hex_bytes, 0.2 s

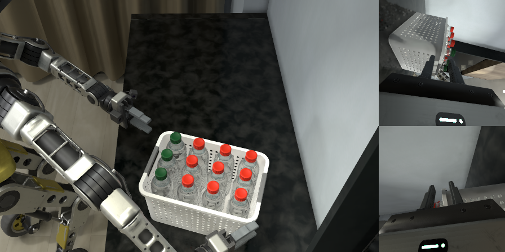R 161 959 440, 83 -1 55, 0 100 0, 34. L -125 963 785, 79 0 -61, 0 -100 0, 34. Camera 1869, 0 78 63, 100 -1 0

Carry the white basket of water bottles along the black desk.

8057FE80B8007F1802B177FA80180B7F6805802B14
